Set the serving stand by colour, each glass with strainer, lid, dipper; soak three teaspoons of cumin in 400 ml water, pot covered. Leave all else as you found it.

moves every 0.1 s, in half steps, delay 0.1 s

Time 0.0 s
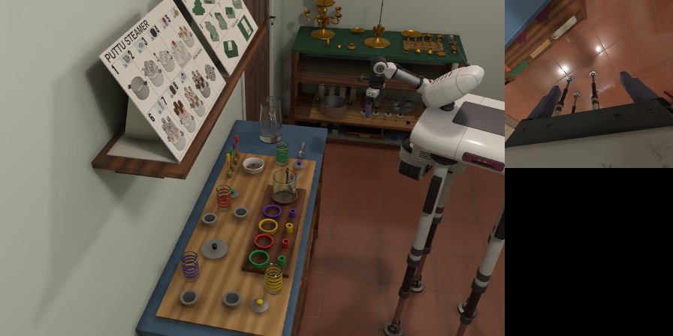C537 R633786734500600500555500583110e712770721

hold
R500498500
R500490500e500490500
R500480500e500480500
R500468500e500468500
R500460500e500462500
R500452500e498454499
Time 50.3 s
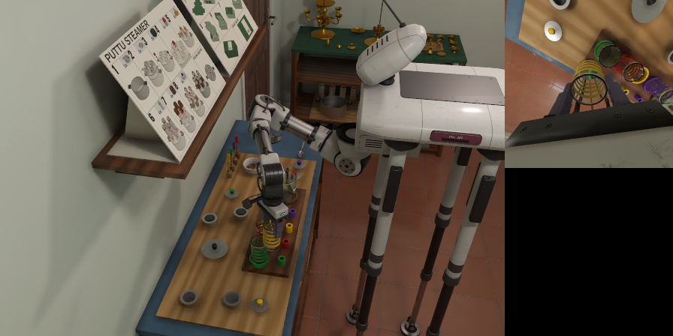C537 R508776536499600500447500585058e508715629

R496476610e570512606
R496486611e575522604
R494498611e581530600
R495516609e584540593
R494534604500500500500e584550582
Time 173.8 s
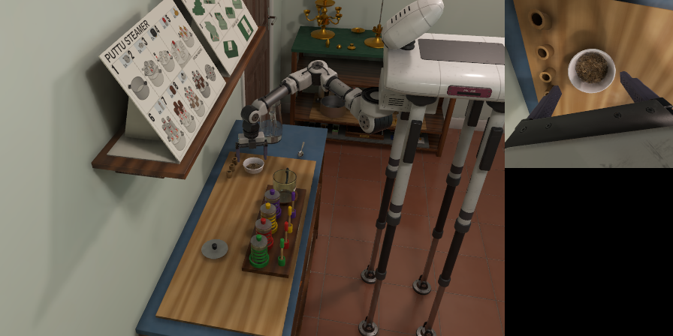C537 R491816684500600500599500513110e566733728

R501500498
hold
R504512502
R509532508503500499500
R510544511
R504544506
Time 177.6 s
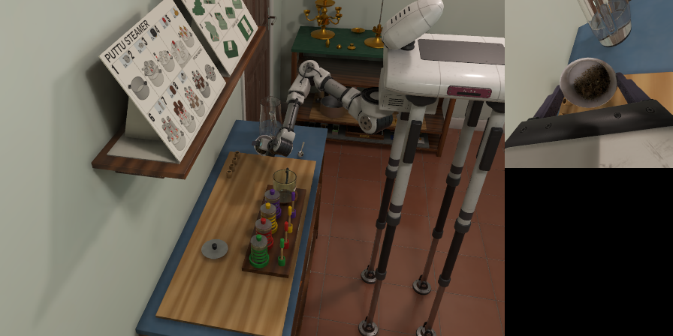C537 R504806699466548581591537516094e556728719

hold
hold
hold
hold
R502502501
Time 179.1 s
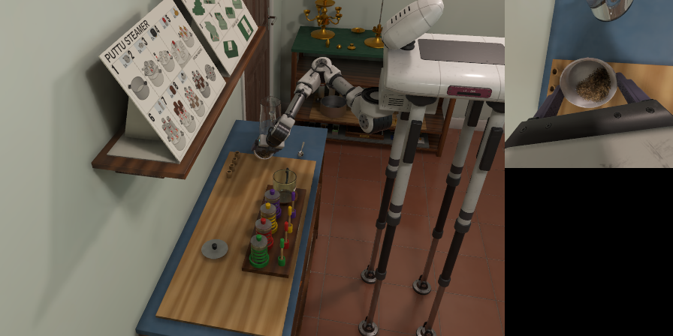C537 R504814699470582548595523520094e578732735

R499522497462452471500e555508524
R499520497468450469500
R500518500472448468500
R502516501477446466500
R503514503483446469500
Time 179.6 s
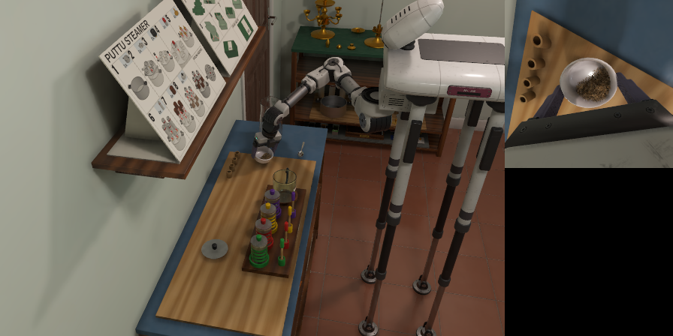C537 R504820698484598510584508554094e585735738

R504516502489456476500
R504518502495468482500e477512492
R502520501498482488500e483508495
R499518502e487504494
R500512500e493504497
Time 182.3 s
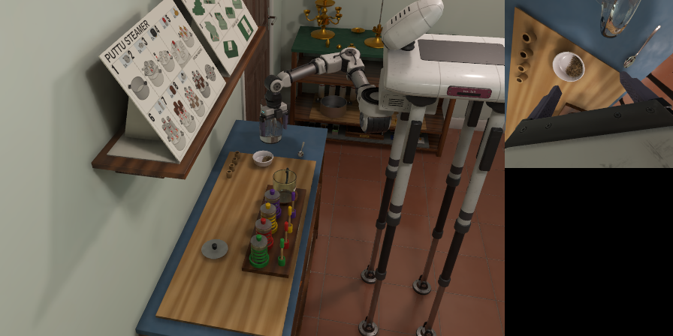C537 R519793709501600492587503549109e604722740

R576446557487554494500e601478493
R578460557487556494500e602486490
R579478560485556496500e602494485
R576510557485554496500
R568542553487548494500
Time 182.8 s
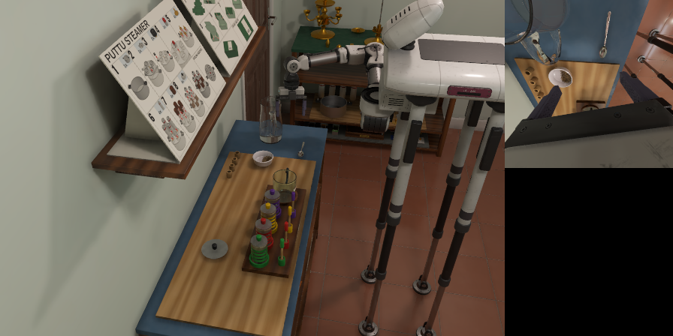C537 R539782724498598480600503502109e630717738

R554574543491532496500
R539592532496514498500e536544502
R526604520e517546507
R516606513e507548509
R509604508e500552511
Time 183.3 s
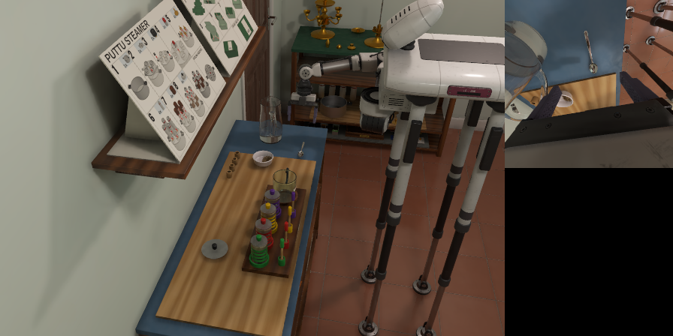C537 R552803734494596474598500478109e643729738

R504596506e493548510
R501574503e492536508
R500550500
R500528500
R500514500500502500500
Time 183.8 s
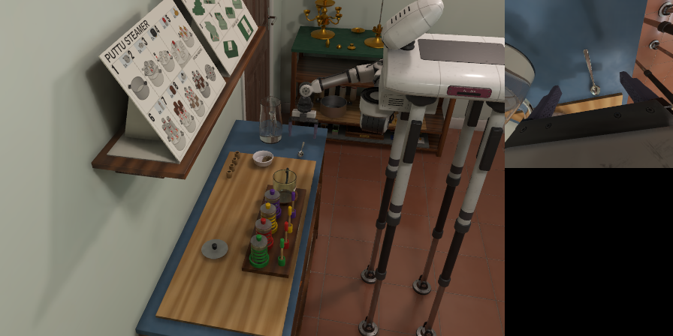C537 R553821735495597474598500479109e642738740

R500506500
hold
hold
hold
R504516500502498501460
R509532499502498501460
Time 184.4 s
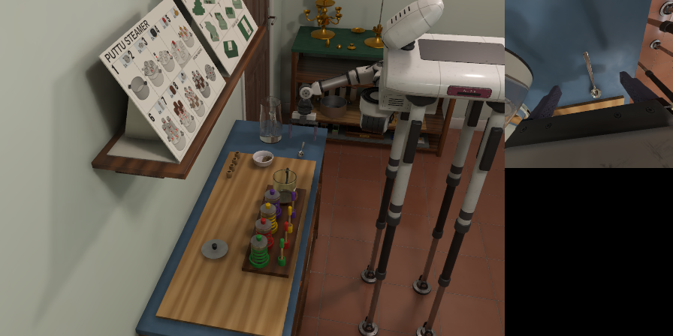C537 R553823735494597474598500478109e642739740

R507542499502500501460
R502540501
R500532500500500500460
R500520500500500500460
R500510500500500500460
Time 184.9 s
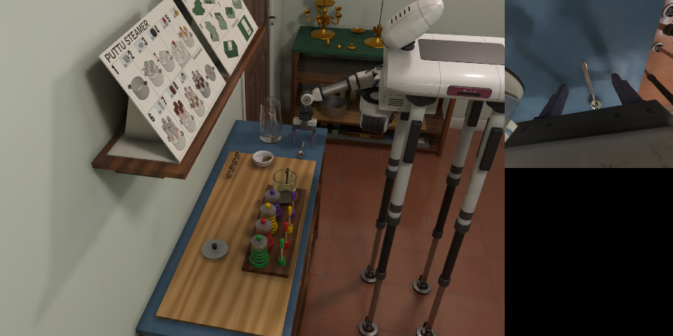C537 R555832735494597475598500479073e642744740

R500504500500500500460
R499500502500500500463
R500500500
R500500500
hold
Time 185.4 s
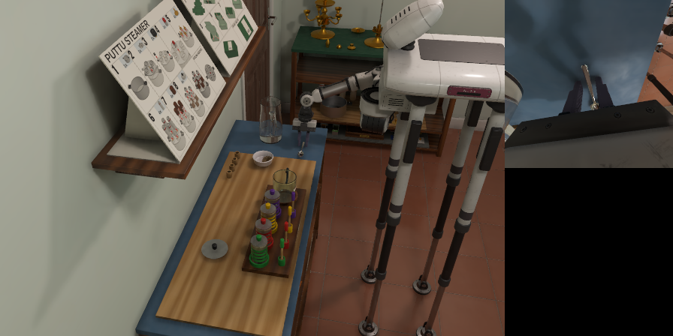C537 R555833735494597475598500479024e642745740

hold
R500500500500500500476
hold
hold
hold
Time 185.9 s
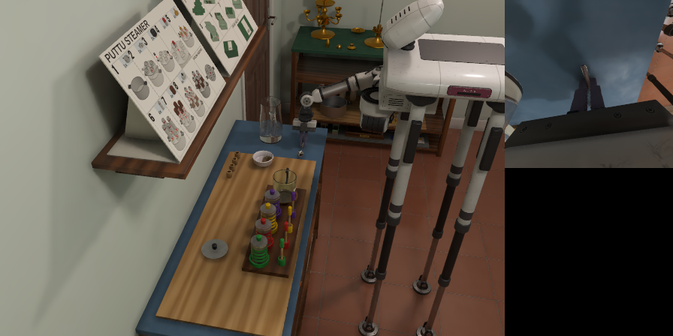C537 R555833735494597475598500479007e642745740

R500494500
R500482500e503484499
R500458500500498500500e501470498
R498430499502496501500e504456495
R492408494504488500500e502446494
R482398486509478499500e489438495
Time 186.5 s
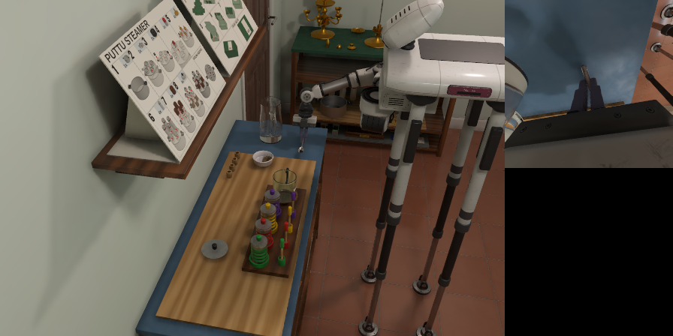C537 R554825735494597476598501480007e643739740

R472402479515466500500e475438498
R462414471521456502500e457440499
R455434468524450504500e450448500
R451454466525446502500e445458502
R451470468525446502500e438468502
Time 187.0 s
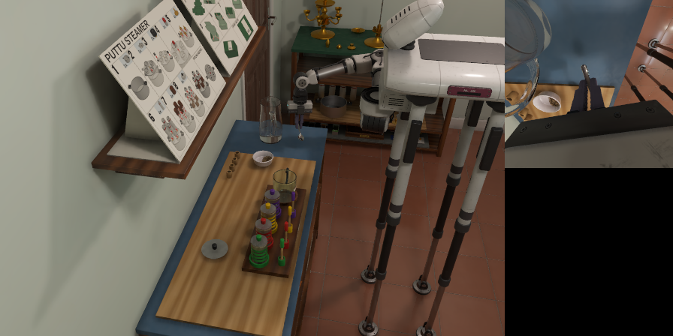C537 R545801728499600492599503516007e632722739

R449480467525446502500e436474501
R449488467524446504500e438484502
R449494467524444504500e440516509
R449498467526446505500e442518508
R447502466526446505500
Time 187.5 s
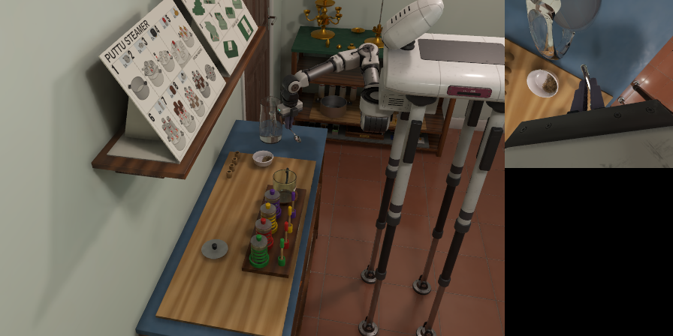C537 R532797720496599513580495560007e617721740

R447504466527446503500
R447504466525446502500
R445506466525446502500
R445506466524446504500
R446506464524446504500e449520498
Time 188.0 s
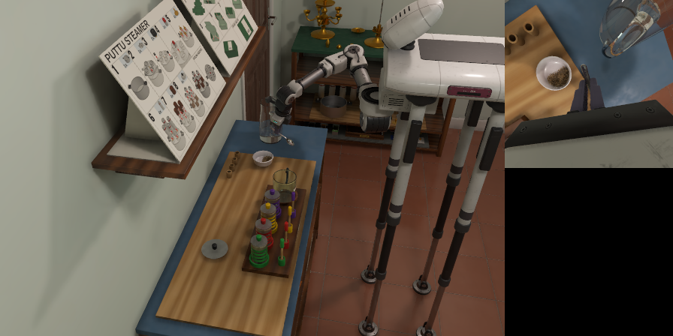C537 R519798712485594529548481586007e604720739

R444504463524446504500e450522496
R444506463524446504500
R444506463525446502500
R445508461525446502500
R445510461526446505500e453494482
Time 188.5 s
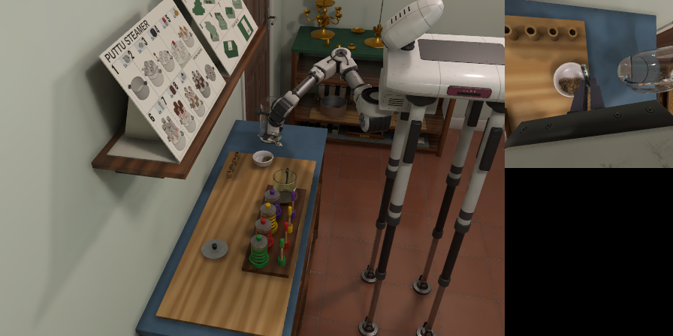C537 R504800702465586538500459591007e587722736

R442516458522452505500e450498481
R439522454516466503500
R446528459508480501500
R462530471
R482526486500498500500
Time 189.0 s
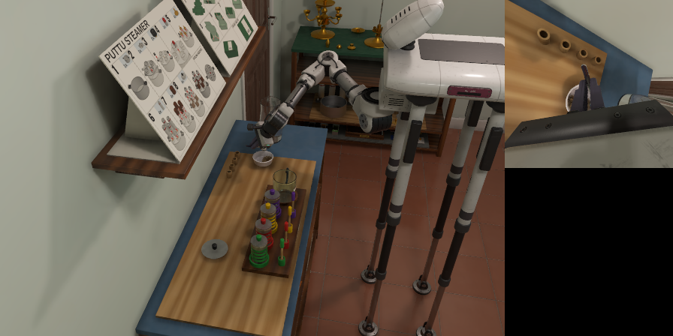C537 R489805691451579537473446580007e574726731

R493518495
R498510499
R500504500
hold
hold
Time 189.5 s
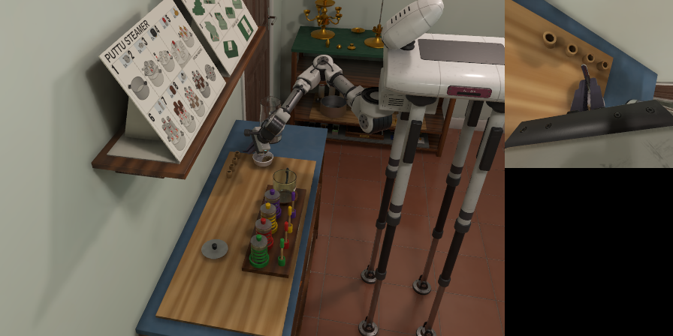C537 R488809690451579537473446580007e572728731

R492520503
R486540507
R486548507e486528498
R495540502e488520497
R509526493502500496500
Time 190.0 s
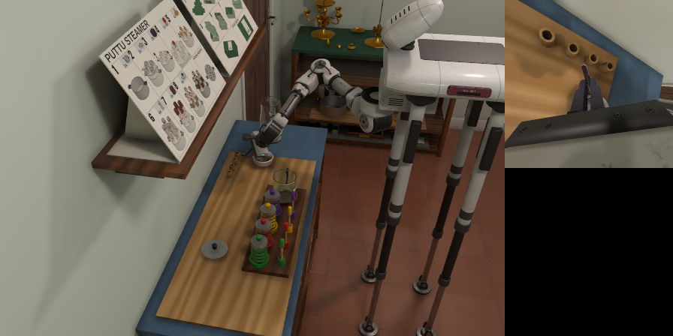C537 R485816692451579537473446580007e570732731

R522516485502500494500
R528510481502502494500
R528506481503502497500
R529500482500500500500
R529496484495498502500
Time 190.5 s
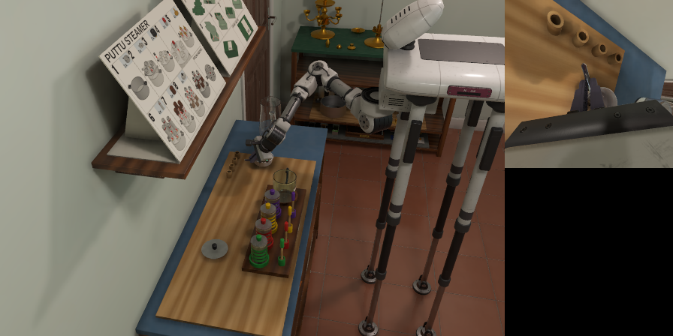C537 R491819688454580539472445579007e568734729

R517498490490494493500
R505504493486488481500e515484506
R498506495483486469500
R497506497483484464500
R497504497482484460500
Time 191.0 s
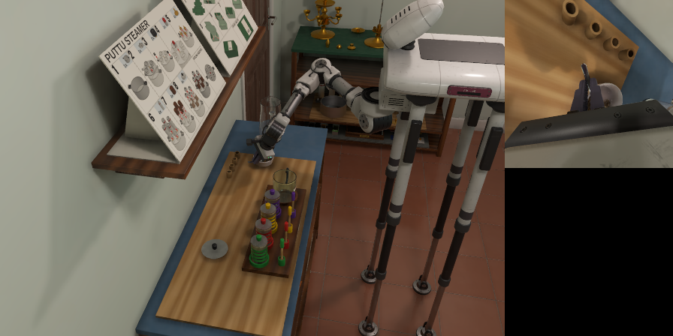C537 R494819685464589527459459581007e571731731

R498506495486484457500
R495506496487488455500
R494508498487490453500
R493506501490492452500e447522466
R491506501495492452500
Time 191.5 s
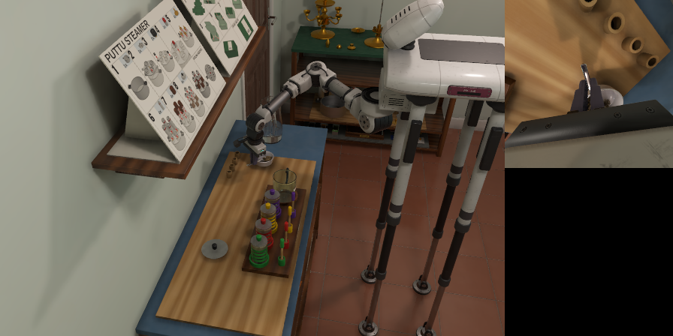C537 R493821685499599512440490579007e565733727

R490506502502496455500
R492504503507498464500
R499482491507502479500e465494465
R507460473503508493500e485472480
R515444445503514499500
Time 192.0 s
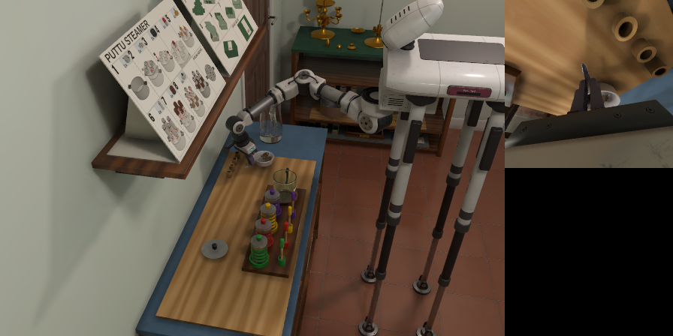C537 R492818683528595513439507579007e551735716

R520442428502520501500
R521442415502522501500
R522444414500522500500
R523444412500522500500e487468475
R523448412500524500500e488464473
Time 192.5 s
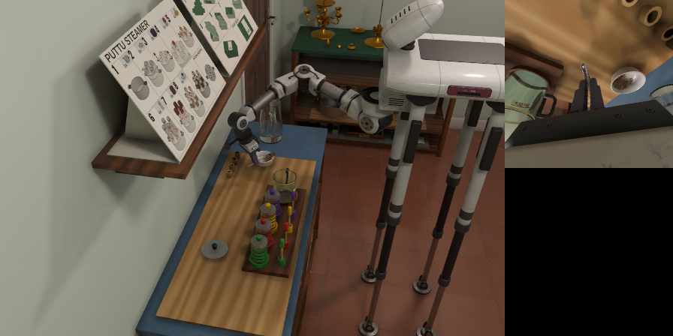C537 R496805665529595510453505588007e549730713

R523450410500524500500
R523452410500524500500
R523454410502522501500
R523460410502522501500e482474462
R522478414500518500500e480480461
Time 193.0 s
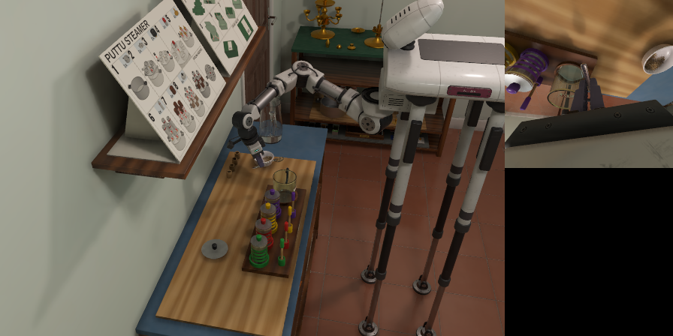C537 R502792639529596504474504597007e544721703

R520494424500512500500
R512512451
R505518478
R501514494
R501506498
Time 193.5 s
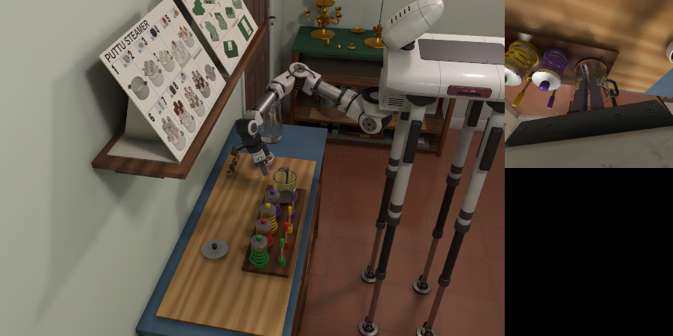C537 R505794628529596502479504598007e541721698

hold
hold
R496494500513500516500
R494488499527500533500e499474482
R497482497540500548500e493482475
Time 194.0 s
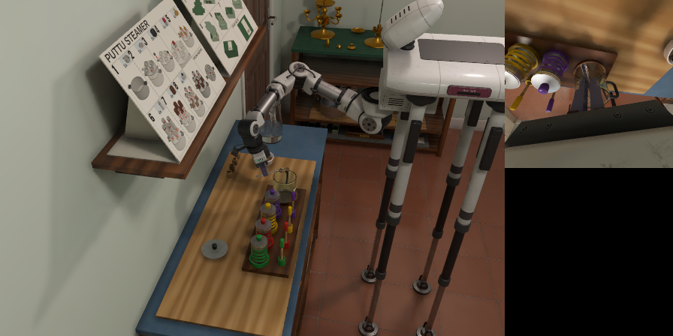C537 R504793628519598511479493598007e541718696

R502482496545500552500e486494468
R503480497548500555500e484474445
R507480494547500557500
R509482493548500555500
R510486491545500552500
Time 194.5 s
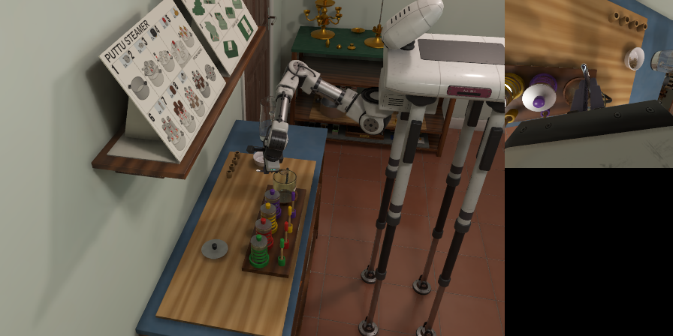C537 R506788626474583549494448585007e537711681

R511488490540500548500
R513490490536500544500
R512494492529500534500e489496419
R508496492524500526500
R504498495515500515500
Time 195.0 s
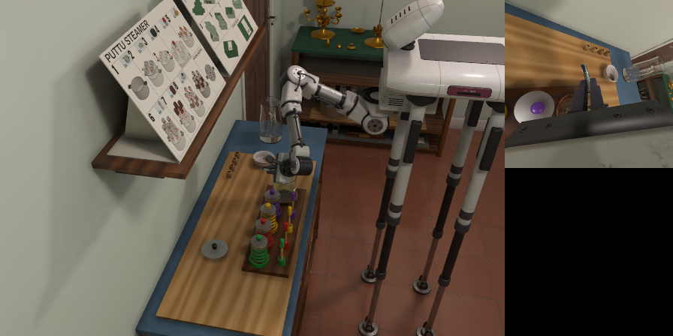C537 R508785624451554568515428568007e534708663

R503496499
R499476506502498501500
R496454515499492497500
R482452542496478489500e535458587
R469468572492462483500e541482648
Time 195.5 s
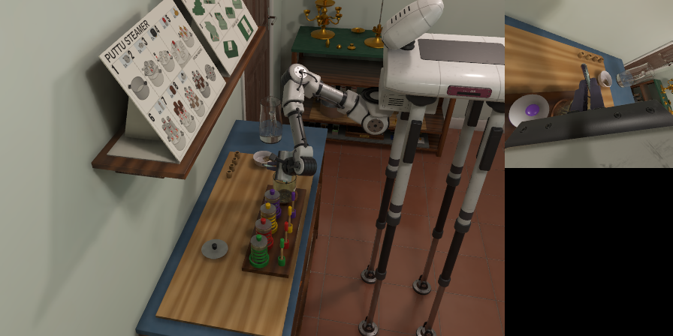C537 R507778627445550566512426566007e537703665

R462496593492452479500e548524693
R465522596492446479500e561560707
R468540595491446481500e582588703
R473546593491448481500e608584684
R478552593491450481500e631560652
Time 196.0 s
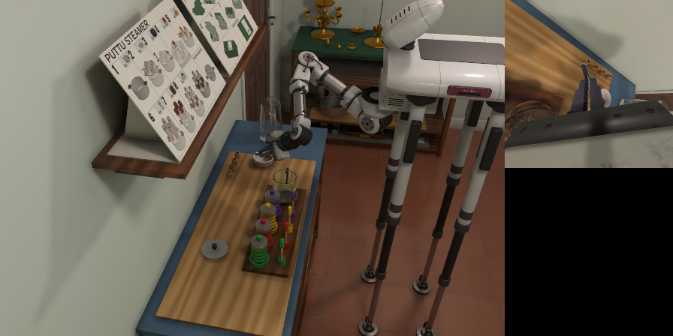C537 R499782648434565538472432568007e550712705

R481556590493450482500e643532623
R485558590493450482500e642522594
R488560588493452482500e629518569
R491564586493464486500e600516545
R494564576495476491500
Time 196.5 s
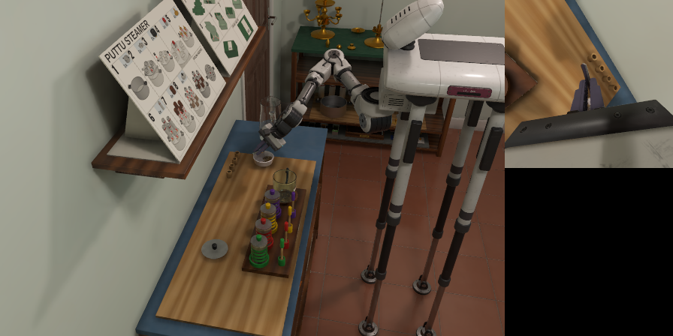C537 R496797672437577505435444551007e583722735

R497554553498488495500
R497542532
R499528513
R500516504500500500500
hold
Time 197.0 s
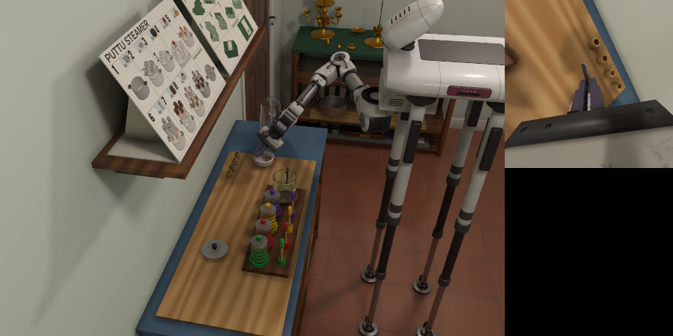C537 R495809682439579499430447547007e592728739

R500502500
hold
hold
R498516499
R494532498502498501500
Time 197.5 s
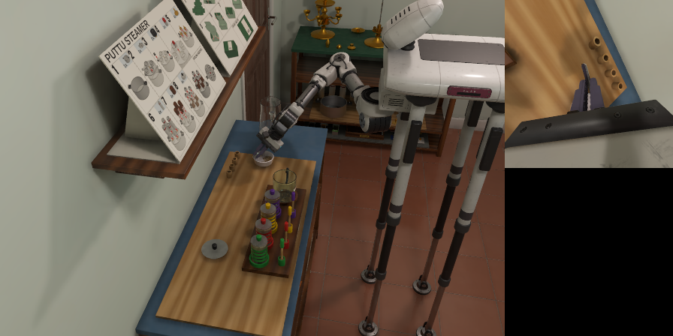C537 R495810682439579499430447547007e592730739

R494542499
R497540501
R511528500504500500500
R526516500507500499500
R532506501507500499500
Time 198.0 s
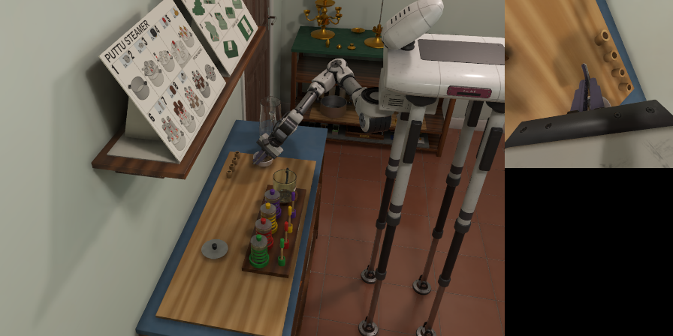C537 R497818682439579501429445544007e591736740

R533504503505500498500e517492505
R533500503500500500500e527490507
R533496503494500498500
R522500501497494488500
R509504499500488476500
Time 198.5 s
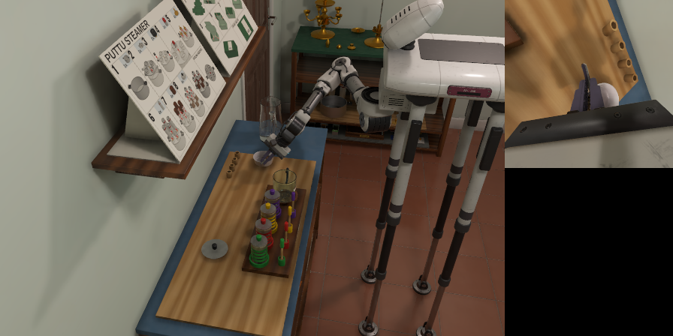C537 R505819682442581500427448544007e596733741

R500508496506484466500e445428470
R500506496510484461500e441450470
R502506494514484458500
R502506494514486456500e434490472
R501508494517488455500e428510471
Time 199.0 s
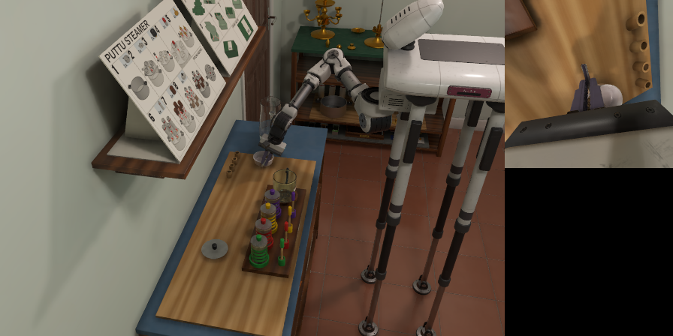C537 R505820682468595501410469531007e584722735

R498508495520488454500e421518466
R495508496522490455500e412506451
R493508497524494458500e409500439
R490506498528498466500
R490500498530500476500
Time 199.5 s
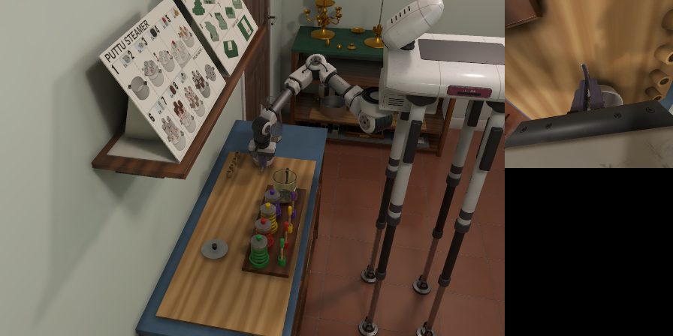C537 R503822680505598518402501521007e564724724

R494478493521504487500
R498454484508510497500
R503438467502526501500e499484493
R506436446500538500500e491496490
R505442433500546500500e484498482
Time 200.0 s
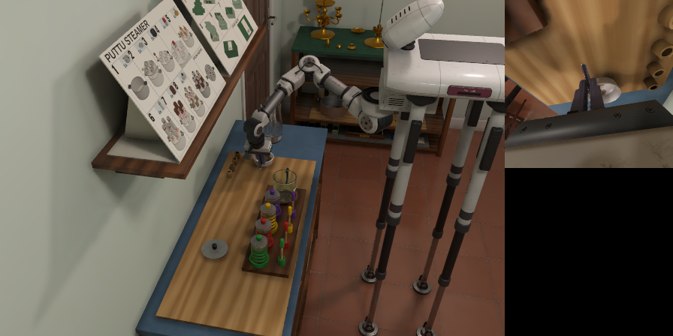C537 R503812675516595527406506534007e555721715

R504450430500548500500e481490474
R503456432502548501500
R504460430500548500500
R504466430500548500500e478510480
R504468430500548500500e479514482
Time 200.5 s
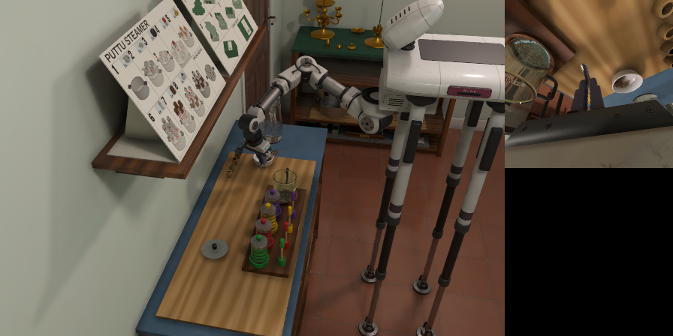C537 R503801657525595518428505569007e550719709

R504470430500548500500e482508481
R502470429500548500500e484494476
R502472429502548501500
R502476429502548501500
R503484432499538502500
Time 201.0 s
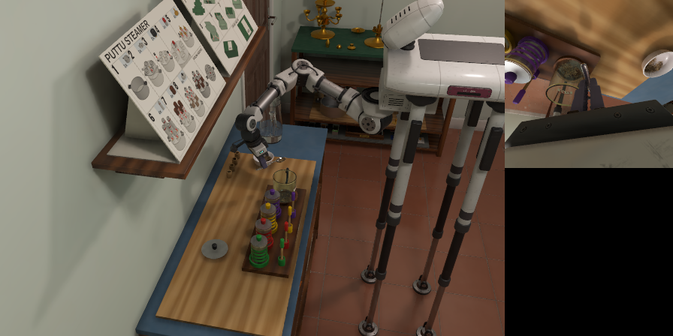C537 R504793639529595507463504593007e545720703

R503494438499524502500
R502506455500512500500e484502476
R500514474e488502482
hold
R501504498
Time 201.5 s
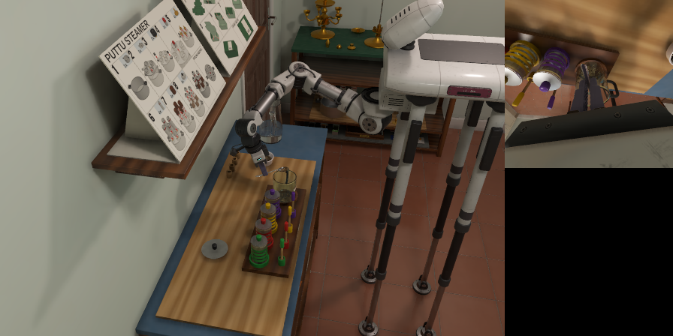C537 R504794627529596502478504598007e541719696

hold
hold
R497496501513500516500e500494496
R497490503529500534500e498492490
R500482500540498548500e493492482
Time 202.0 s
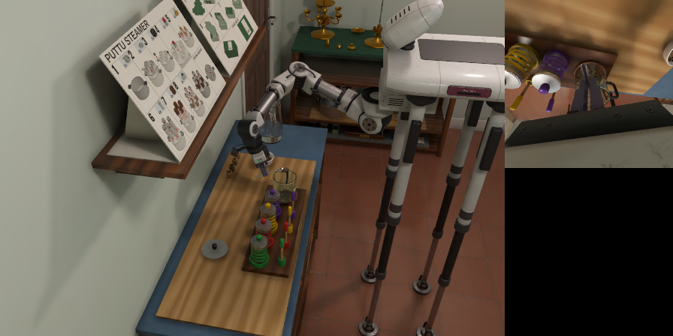C537 R504793628523597508478497598007e541719696

R501480498545500552500e489480465
R503480497548500555500e484474447
R507482494547500557500e481474433
R510484491548500555500
R512486492545500552500
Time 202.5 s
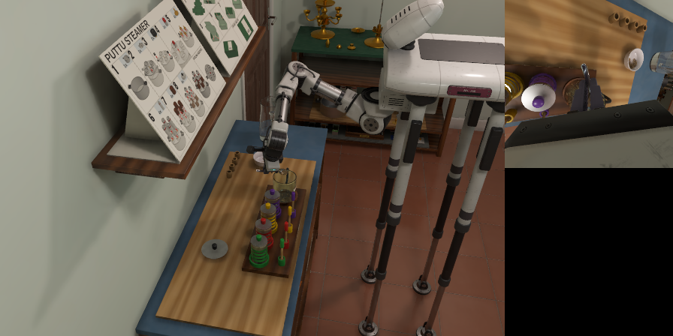C537 R505788626478586546491452587007e538714687

R511486490540500548500
R513490490536500544500
R510494491529500534500
R508496492522500525500
R505498498513502514500
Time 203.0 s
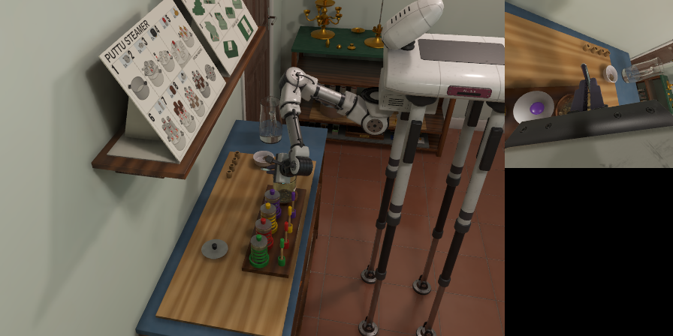C537 R508785624451554568514427567007e533710664

R503496499508502508500
R500476504e509480499
R497454512500502500500e518462519
R489438536494504498500e530450552
R481442564490508493500e540450580
